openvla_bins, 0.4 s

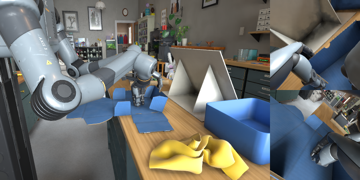R 9 64 792, 2 96 28, -19 -27 94, 0, tips 15 43 122, 24 49 123, 6 48 123, -13 52 121. L 96 5 887, 0 96 28, -100 3 -8, 51, tips 16 4 124, 25 -65 125, 6 -62 125, -14 -64 121. Base. Camera 1096, -1 -96 -27

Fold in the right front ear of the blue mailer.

128 128 128 128 128 128 0 128 128 128 128 128 128 128 128 128 128 128 128 126 128 128 127 126 127 3 130 92 125 127 139 122 128 135 125 128 132 127 128 128 128
